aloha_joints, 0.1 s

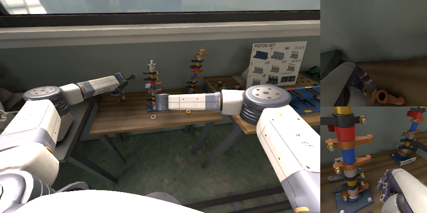R joints 89 4 -107 88 40 -68 137, 601 130 104, 21 46 -86, 91 -42 0, 28, tips 17 17 107, 16 77 107, 6 43 74, -10 40 66, -22 39 59. L joints 79 47 -94 69 49 -74 92, 671 440 50, -1 0 -100, -50 -86 0, 26, tips 15 -18 125, 15 -75 125, 6 -44 74, -10 -40 66, -22 -39 60. Torso joints 594. Base. Head 12 46. Camera 129 17 586, 68 15 -72, 21 -98 0
[1.372, 0.815, -1.637, 1.200, 0.853, -1.299, 1.612, 0.27, 0.015, -0.018, 0.125, 0.015, -0.075, 0.125, 0.006, -0.044, 0.074, -0.010, -0.040, 0.066, -0.022, -0.039, 0.060, 1.546, 0.069, -1.866, 1.539, 0.694, -1.189, 2.393, 0.29, 0.017, 0.017, 0.107, 0.016, 0.077, 0.107, 0.006, 0.043, 0.074, -0.010, 0.040, 0.066, -0.022, 0.039, 0.059, 0.594, 0.000, 0.000, 0.000, 0.213, 0.803]

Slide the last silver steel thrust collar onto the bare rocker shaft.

[1.375, 0.816, -1.636, 1.202, 0.854, -1.303, 1.611, 0.27, 0.015, -0.018, 0.125, 0.015, -0.074, 0.125, 0.006, -0.044, 0.073, -0.010, -0.040, 0.065, -0.021, -0.039, 0.060, 1.493, -0.009, -1.900, 1.496, 0.651, -1.227, 2.475, 0.29, 0.017, 0.017, 0.107, 0.016, 0.076, 0.107, 0.006, 0.043, 0.075, -0.010, 0.040, 0.067, -0.021, 0.039, 0.060, 0.591, 0.000, 0.000, 0.000, 0.215, 0.803]
